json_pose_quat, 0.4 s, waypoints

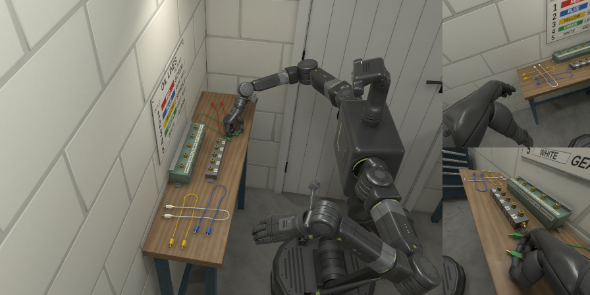R 475 -314 -5, -23 31 -92, 84 54 -3, 0, tips 18 36 105, 19 58 106, 6 44 68, -10 40 60, -21 39 55. L 345 403 257, 1 -34 -94, -100 0 -1, 96, tips 15 12 123, 21 -106 124, 4 -106 125, -13 -107 122, -28 -104 102. Base. Camera 475 1147 1296, 4 -73 -69, -100 -5 0
{"right": {"position": [0.475, -0.314, -0.005], "rotation": [0.181, -0.470, -0.860, -0.084], "gripper": 0.000, "thumb": [0.018, 0.036, 0.105], "index": [0.019, 0.058, 0.106], "middle": [0.006, 0.044, 0.068], "ring": [-0.010, 0.040, 0.060], "little": [-0.021, 0.039, 0.055]}, "left": {"position": [0.345, 0.403, 0.257], "rotation": [0.121, 0.695, -0.698, 0.126], "gripper": 0.096, "thumb": [0.015, 0.012, 0.123], "index": [0.021, -0.106, 0.124], "middle": [0.004, -0.106, 0.125], "ring": [-0.013, -0.107, 0.122], "little": [-0.028, -0.104, 0.102]}, "base": [0.000, 0.000, 0.000]}

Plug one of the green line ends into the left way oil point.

{"right": {"position": [0.476, -0.315, 0.026], "rotation": [0.186, -0.471, -0.859, -0.079], "thumb": [0.020, 0.053, 0.095], "index": [0.023, 0.042, 0.096], "middle": [0.006, 0.044, 0.064], "ring": [-0.010, 0.041, 0.057], "little": [-0.021, 0.041, 0.052]}, "left": {"position": [0.347, 0.401, 0.257], "rotation": [0.124, 0.695, -0.697, 0.123]}}
